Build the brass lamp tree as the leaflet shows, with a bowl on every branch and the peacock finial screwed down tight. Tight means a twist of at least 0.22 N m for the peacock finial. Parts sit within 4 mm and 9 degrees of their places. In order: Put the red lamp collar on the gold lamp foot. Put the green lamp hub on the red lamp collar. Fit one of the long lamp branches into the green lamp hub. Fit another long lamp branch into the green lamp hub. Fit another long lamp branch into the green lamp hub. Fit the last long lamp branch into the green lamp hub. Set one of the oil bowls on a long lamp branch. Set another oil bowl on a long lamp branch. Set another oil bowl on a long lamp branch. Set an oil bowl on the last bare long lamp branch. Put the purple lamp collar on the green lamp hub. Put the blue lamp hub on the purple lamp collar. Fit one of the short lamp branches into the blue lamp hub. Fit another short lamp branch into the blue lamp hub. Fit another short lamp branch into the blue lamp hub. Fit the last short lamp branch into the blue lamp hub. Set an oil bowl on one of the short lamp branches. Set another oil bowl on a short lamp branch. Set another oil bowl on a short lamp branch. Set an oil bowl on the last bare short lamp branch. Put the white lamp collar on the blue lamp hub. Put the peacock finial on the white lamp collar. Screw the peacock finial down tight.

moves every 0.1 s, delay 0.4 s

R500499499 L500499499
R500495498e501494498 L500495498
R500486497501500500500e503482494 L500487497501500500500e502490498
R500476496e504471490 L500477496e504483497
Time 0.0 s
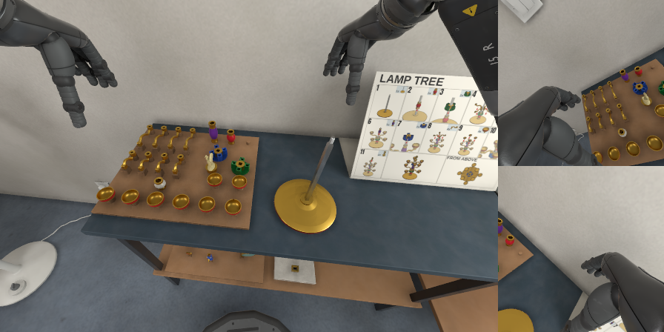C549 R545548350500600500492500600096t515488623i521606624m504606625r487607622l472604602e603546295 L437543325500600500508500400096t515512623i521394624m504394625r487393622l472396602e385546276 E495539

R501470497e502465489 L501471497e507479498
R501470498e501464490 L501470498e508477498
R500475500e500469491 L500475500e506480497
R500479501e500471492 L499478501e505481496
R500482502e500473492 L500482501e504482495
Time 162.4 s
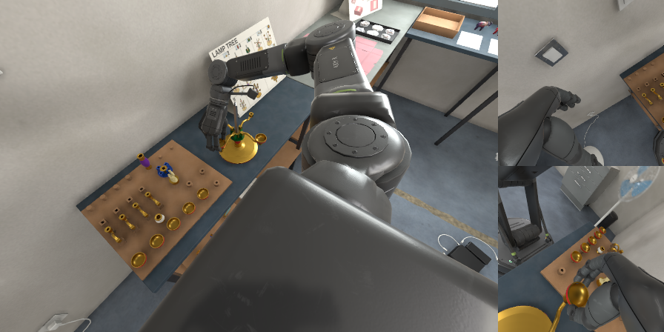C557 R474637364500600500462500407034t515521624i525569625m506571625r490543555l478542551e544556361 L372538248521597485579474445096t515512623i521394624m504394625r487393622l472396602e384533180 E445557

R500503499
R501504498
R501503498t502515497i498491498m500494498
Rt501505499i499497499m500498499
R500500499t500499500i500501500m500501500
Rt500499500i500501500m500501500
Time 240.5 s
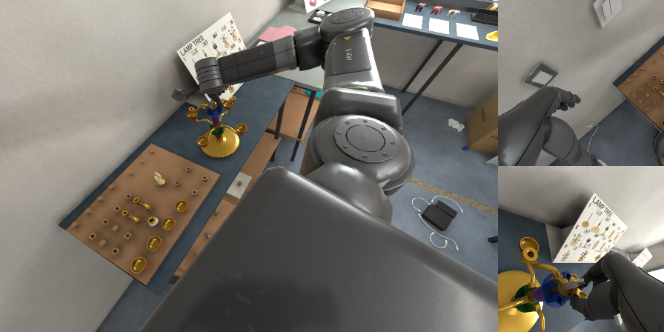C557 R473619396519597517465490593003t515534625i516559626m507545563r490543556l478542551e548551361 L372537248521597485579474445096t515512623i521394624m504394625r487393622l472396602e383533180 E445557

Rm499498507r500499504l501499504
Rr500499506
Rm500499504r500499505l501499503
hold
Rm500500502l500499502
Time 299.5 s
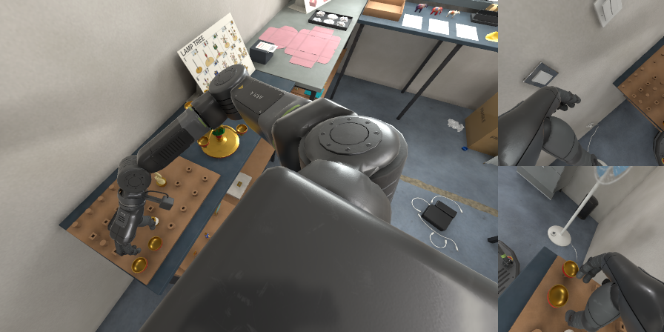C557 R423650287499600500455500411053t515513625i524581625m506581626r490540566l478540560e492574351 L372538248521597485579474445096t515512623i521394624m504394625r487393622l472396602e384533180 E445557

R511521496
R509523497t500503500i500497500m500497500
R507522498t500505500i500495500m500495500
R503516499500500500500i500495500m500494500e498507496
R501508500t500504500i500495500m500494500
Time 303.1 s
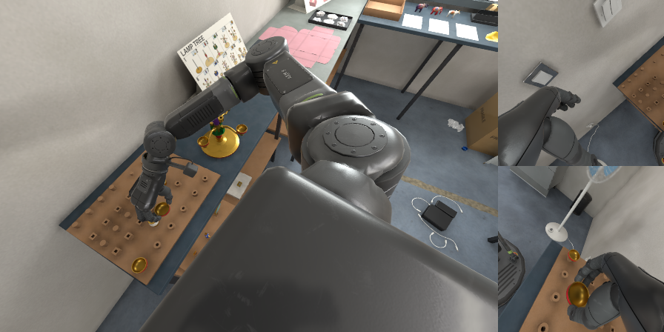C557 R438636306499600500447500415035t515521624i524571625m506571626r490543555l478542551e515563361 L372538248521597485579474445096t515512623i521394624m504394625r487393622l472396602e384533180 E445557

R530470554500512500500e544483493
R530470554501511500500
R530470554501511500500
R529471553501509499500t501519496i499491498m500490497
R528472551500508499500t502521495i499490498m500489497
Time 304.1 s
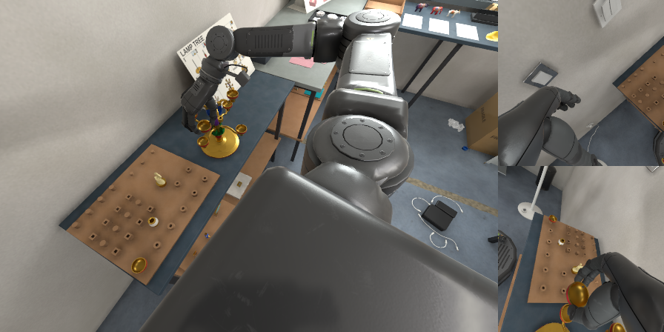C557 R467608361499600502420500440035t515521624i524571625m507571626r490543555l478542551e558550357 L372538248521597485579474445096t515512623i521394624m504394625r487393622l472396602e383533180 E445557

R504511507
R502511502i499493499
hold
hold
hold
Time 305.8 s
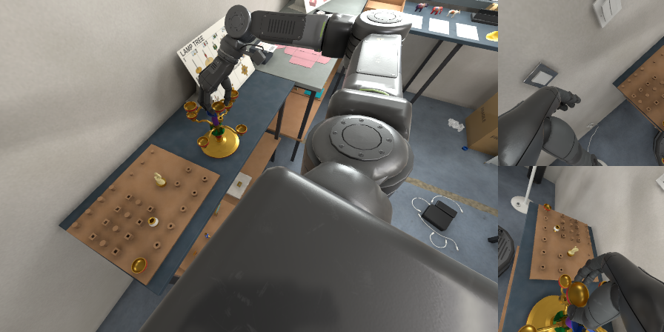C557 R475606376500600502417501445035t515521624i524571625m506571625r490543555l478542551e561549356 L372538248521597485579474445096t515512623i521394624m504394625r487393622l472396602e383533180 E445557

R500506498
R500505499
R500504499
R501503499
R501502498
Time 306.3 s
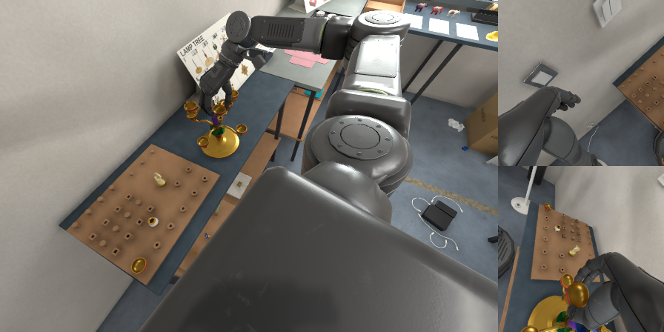C557 R475609376499600501417500445035t515521624i524571625m506571625r490543555l478542551e561550356 L372538248521597485579474445096t515512623i521394624m504394625r487393622l472396602e383533180 E445557

hold
hold
R500498499
hold
R500499499
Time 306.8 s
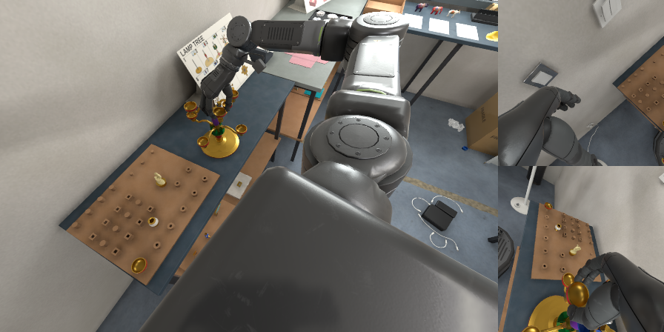C557 R475611376499600501417499445035t515521624i524571625m506571625r490543555l478542551e561550356 L372538248521597485579474445096t515512623i521394624m504394625r487393622l472396602e383533180 E445557

R500502499
R501504499
R501504499
R501502499t501508499i499496499m500496499
Rt500499500i500499500m500499500
Ri500501500m500501500
Rt500499500i500502500m500502500
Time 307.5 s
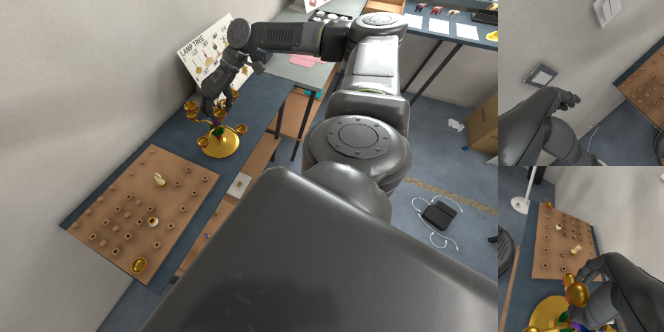C557 R475613376499600501417499445035t515521624i524571625m506571625r490543555l478542551e561550356 L372538248521597485579474445096t515512623i521394624m504394625r487393622l472396602e383533180 E445557

Rt500499500i500503500m500503500
Rt500498500i500503500m500503500
Rt500494500i500507500m500507500r500498504l501498502
Rt500495500l500499502
Rr500498507l500498505
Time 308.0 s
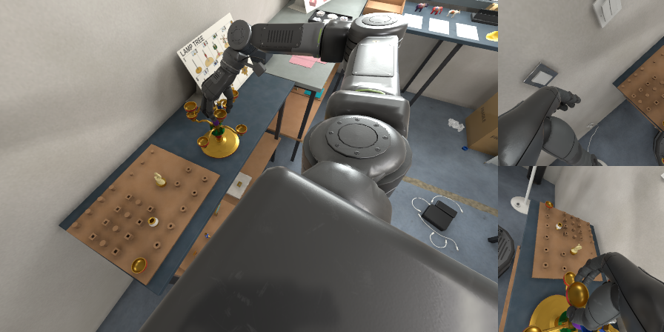C557 R475613376499600501417499445040t515518625i524573626m506573626r490543555l478542551e561551356 L372538248521597485579474445096t515512623i521394624m504394625r487393622l472396602e383533180 E445557

Rr500500504
Rr500500504
Rl501500502
Rr500500502
Rt500501500r500500502l501500502
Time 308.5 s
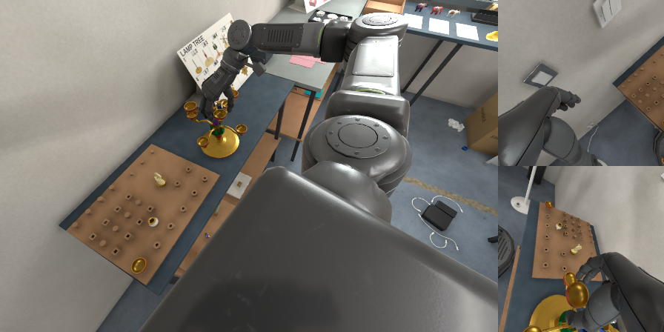C557 R475613376499600501417499445052t515513625i524580625m506581626r490541562l478540555e561551356 L372538248521597485579474445096t515512623i521394624m504394625r487393622l472396602e383533180 E445557

R500495499l500500502
R500489499r500499501
R499482497
R497478493
R493481486t500499500i500501500m500501500
R487488477500499500500
R481496467500497500500
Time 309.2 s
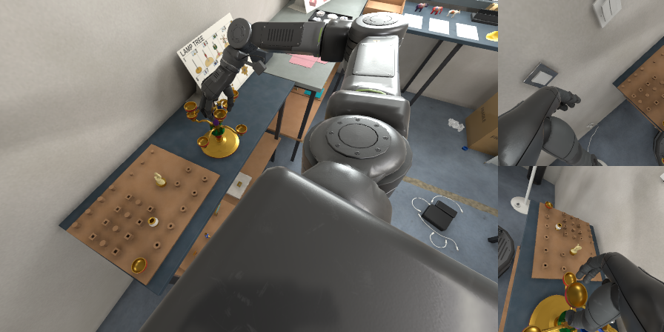C557 R475612376499600501417499445052t515513625i524580625m506581626r490541566l478539559e561550356 L372538248521597485579474445096t515512623i521394624m504394625r487393622l472396602e383533180 E445557

R476499458500496500500e490498505
R472502451500494500500e485499507
R468505446500493500500e477500509
R467511443499492500500e471505510
R468515444499492500500e467506510
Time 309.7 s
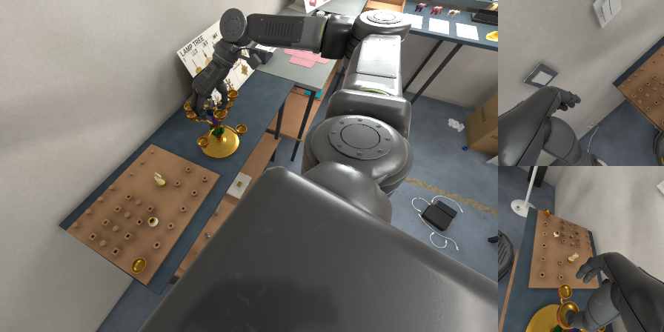C557 R471605368499600501417499444053t515513625i524581625m506581626r490540566l478539560e560550356 L372538248521597485579474445096t515512623i521394624m504394625r487393622l472396602e383533180 E445557

R468521444500491500500e461507510
R469524446500491500500
R469525446500490500500
R470525447500490500500
R469526446500490501500e445514499
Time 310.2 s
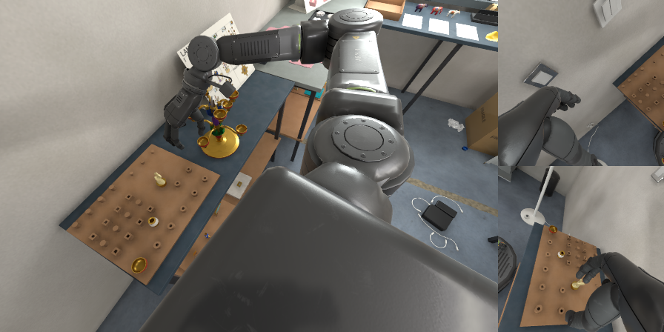C557 R456609343499600500425500434054t515513625i524581625m506581626r490540566l478539560e549551361 L372538248521597485579474445096t515512623i521394624m504394625r487393622l472396602e383533180 E445557

R469525447500490501500e444514495
R470526446500490501500e442516490
R470525447500491501500e444517486
R470526447500492500500
R469525447500493500500
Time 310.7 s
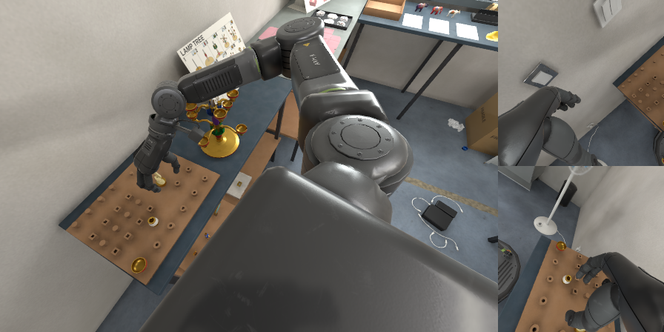C557 R440622317500600500437500423054t515513625i524581625m506581626r490540566l478539560e524556363 L372537248521597485579474445096t515512623i521394624m504394625r487393622l472396602e384533180 E445557

R471525449500493500500
R474522454500495501500e456517472
R479521462500496501500e465515474
R486521471e475514478
R494520481500499501500
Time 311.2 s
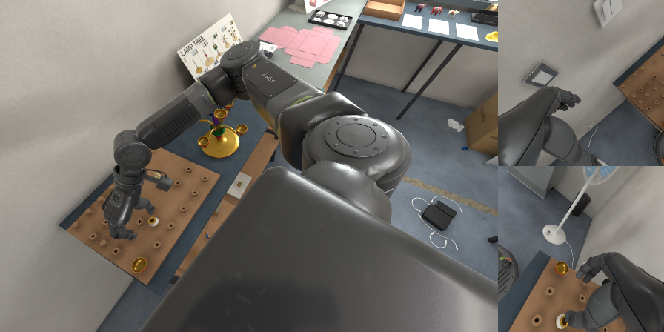C557 R425635290501600500449500414054t515513625i524581625m506581626r490540566l478539560e496565355 L372538248521597485579474445096t515512623i521394624m504394625r487393622l472396602e384533180 E445557

R499517489
R503512496
hold
hold
R501499500
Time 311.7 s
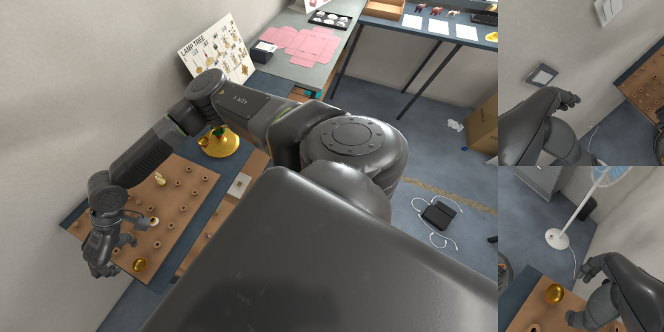C557 R416647273500600500455500411054t515513625i524581625m506581626r490540566l478539560e480573343 L372537248521597485579474445096t515512623i521394624m504394625r487393622l472396602e384533181 E445557

hold
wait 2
R502499501
R503499502
hold
hold
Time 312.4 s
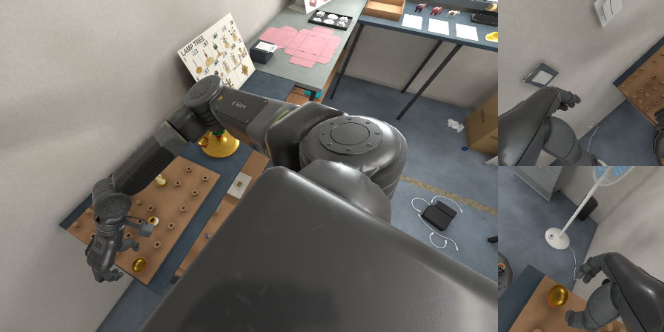C557 R416650271500600500455500411054t515513625i524581625m506581626r490540566l478539560e480575342 L372538248521597485579474445096t515512623i521394624m504394625r487393622l472396602e384533180 E445557

hold
R505506498
R509513496
R511521495
R509523496t500503500i500497500m500497500
R506521498t500505500i500495500m500495500
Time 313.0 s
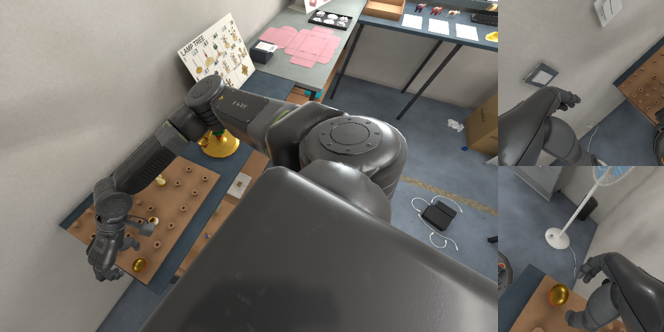C557 R416650272500600500455500411054t515513625i524581625m506581626r490540566l478539560e480575342 L372538248521597485579474445096t515512623i521394624m504394625r487393622l472396602e384533180 E445557

R502515500i500495500m500494500
R501508500t500504500i500495500m500494500
Rt500504500i500495500m500494500
Rt500504500i500495500m500494500
Rt500505500i500495500m500497500
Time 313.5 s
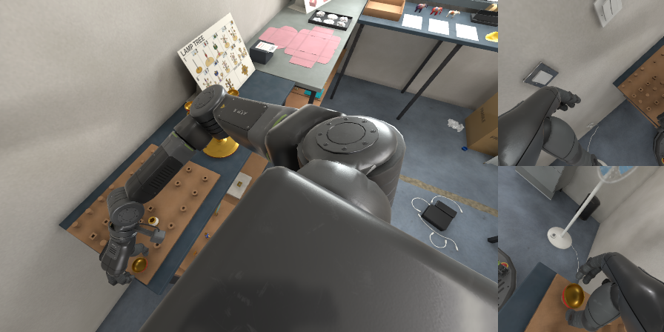C557 R420659270500600500455500411048t515515625i524578626m506579626r490540566l478539560e481581341 L372538248521597485579474445096t515512623i521394624m504394625r487393622l472396602e384533180 E445557

Rt500500499i500497500m500500499
R501499501t501508498i499497499m500495498r500500499l501500499
Rt501516496i499493498m500491497r500500497l501500497
R501498501t502522495i499490497m500489496
R501493500m500490497r500500497l501500497
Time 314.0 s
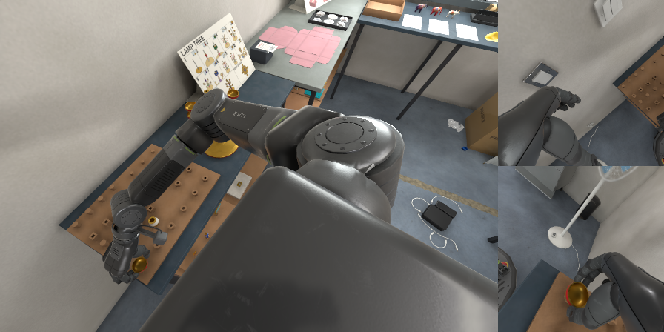C557 R420662270500600500455500411038t515519625i524571626m506572626r490540566l478539560e482582340 L372538248521597485579474445096t515512623i521394624m504394625r487393622l472396602e384533180 E445557

R501487500r500500497e498491503
R501482500t501517497i499492499m500491498r500500497l500500498e498488505
R501480500t501514498i499494499m500493498r500500497l500500498e498488505
R501479500l500500498e499489505
R501479500r500501497l500501498e500489505
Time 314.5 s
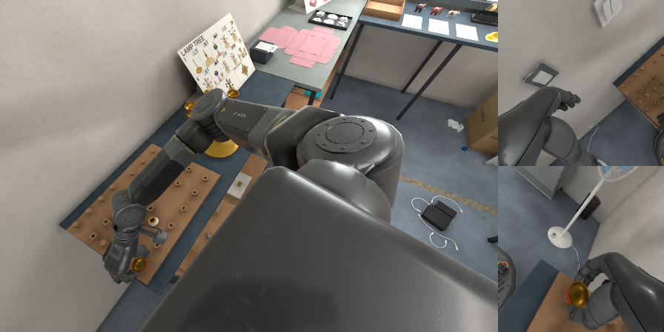C557 R420661270500600500455500411035t515521624i524570625m506571625r490540563l479539556e482582340 L372538248521597485579474445096t515512623i521394624m504394625r487393622l472396602e384533180 E445557

R502486500l500501498e499492503
hold
hold
R501499500r499501499l500501499
hold
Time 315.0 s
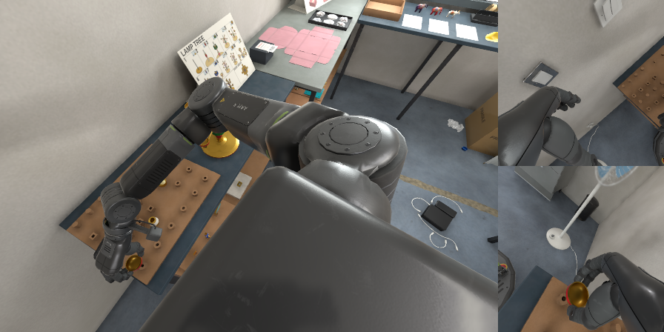C557 R419652270500600500455500411036t515520624i524570625m506571625r490540559l479540553e481576343 L372538248521597485579474445096t515512623i521394624m504394625r487393622l472396602e384533180 E445557

R501495501
R502488503r500502499
R504481510
R507477520500502500500
R510474532500504500500
R513470542499507500500
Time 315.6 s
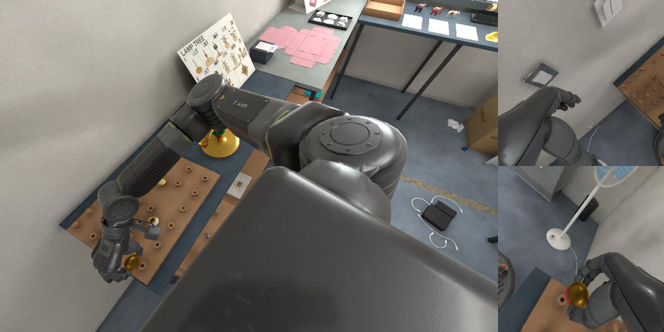C557 R420650270500600500455500411036t515520624i524570625m506571625r490541556l478541551e481575343 L372538248521597485579474445096t515512623i521394624m504394625r487393622l472396602e384533180 E445557

R515466549500509500500e539475527
R517463553500511500500t501517496i499492498m499492497e542473525
R517461555500512500500t501519496m499491497e545473522
R517462555500513500500t502521495i498491498m500490497
R517462555501514500500
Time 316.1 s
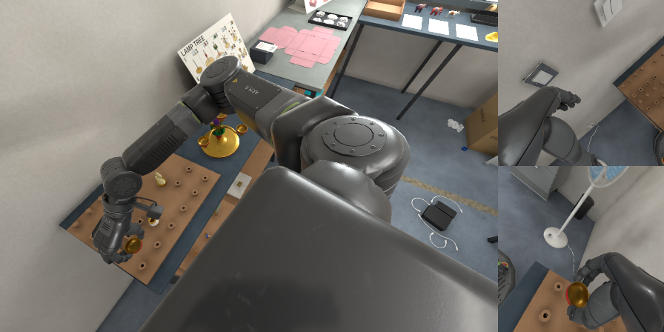C557 R423639282499600500450500413036t515520624i524570625m506571625r490543556l478541551e490568351 L372538248521597485579474445096t515512623i521394624m504394625r487393622l472396602e384533180 E445557

R517461555501515499500
R517463555500516499500
R517464558500516500500e542483503
R517468559501516500500e541485501
R518472561501517500500e538487499
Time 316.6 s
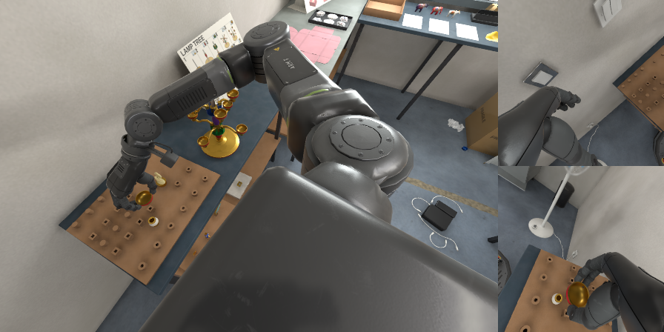C557 R430621309499600500433500426035t515521624i524570625m506571625r490543556l478541551e513556362 L372537248521597485579474445096t515512623i521394624m504394625r487393622l472396602e384533180 E445557

R518478561500517499500
R519482563500517499500
R519487565501516500500
R519492565501515500500
R519496565501514500500e514499497
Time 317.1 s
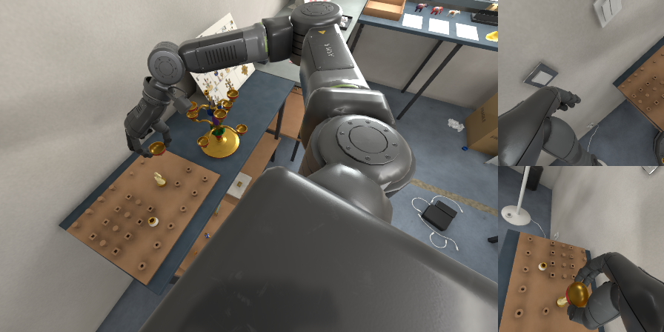C557 R438604337499600501415500447035t515521624i523570625m506571625r490543556l478541551e534548363 L372537248521597485579474445096t515512623i521394624m504394625r487393622l472396602e384533180 E445557

R519497565501514500500e508496499
R520499565501513499500
R519499564501512499500
R518499560501510500500
R516498553501508500500
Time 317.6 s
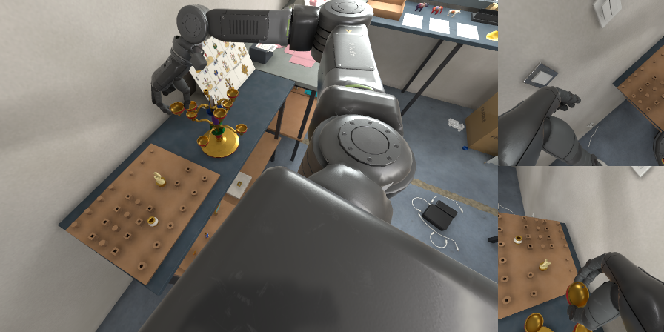C557 R447599370500600501404500472035t515521624i523570625m506571625r490543556l478541551e545547361 L372537248521597485579474445096t515512623i521394624m504394625r487393622l472396602e383532180 E445557

R513502542501506500500
R509507531501504500500
R507513520
R503515509
R501511503
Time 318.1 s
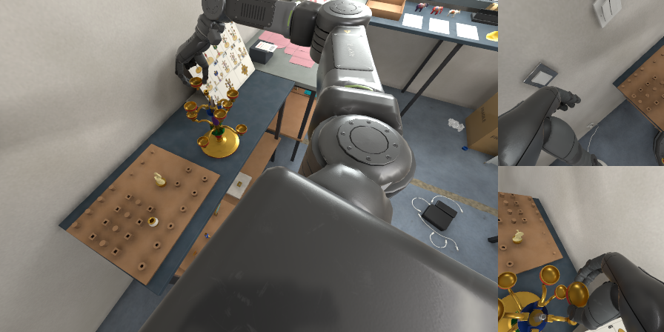C557 R456599401501600502400501491035t515521624i523570625m506571625r490543556l478541551e543548362 L372537248521597485579474445096t515512623i521394624m504394625r487393622l472396602e383533180 E445557

R500505499
hold
hold
hold
Rt501520495i499490498
